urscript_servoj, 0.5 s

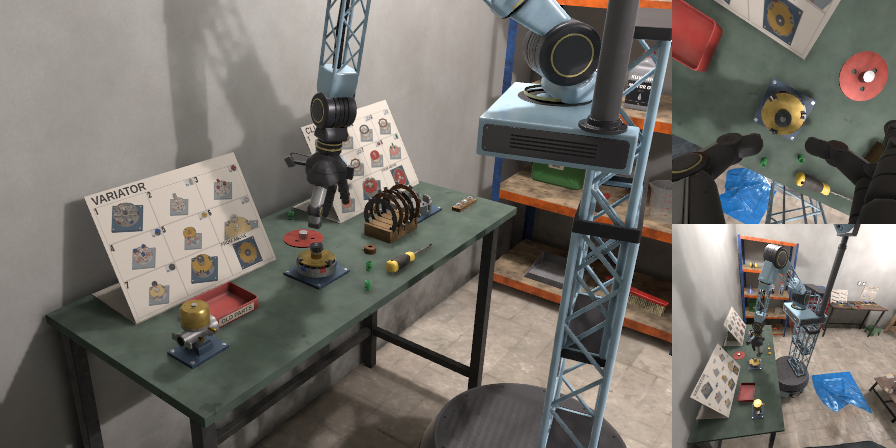R joints -28 46 -4 126 60 3 45, 542 213 149, 10 4 -99, 18 -98 -2, 50, tips 0 -38 160, 30 124 157, 0 36 162, -30 125 157. Torso joints 741. Camera -129 1570 832, 38 -82 -42, -91 -42 0
servoj([-0.4817, 0.8096, -0.0725, 2.1959, 1.0393, 0.0557, 0.7877])
rq_move(171)
set_thumb([0.000, -0.038, 0.160])
set_index([0.030, 0.124, 0.157])
set_middle([0.000, 0.036, 0.162])
set_ring([-0.030, 0.125, 0.157])
set_torso([0.741])

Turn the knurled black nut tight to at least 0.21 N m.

servoj([-0.1705, 0.7698, 0.2715, 2.3036, 0.9308, -0.2211, 0.7974])
rq_move(170)
set_index([0.030, 0.125, 0.157])
set_middle([0.000, 0.037, 0.161])
